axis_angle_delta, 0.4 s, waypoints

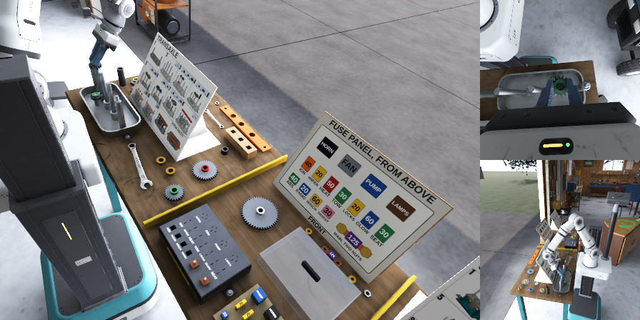R 341 -228 184, -6 57 -82, 99 10 0, 25. Base. Camera -777 -122 774, 56 -43 -71, -49 -86 13

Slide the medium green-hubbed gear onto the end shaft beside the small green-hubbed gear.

position: -0.1 0.0 -5.9; rotation: -0.10 0.19 -0.98 0.1; gripper: 0.0
base: 0.0 0.0 0.0
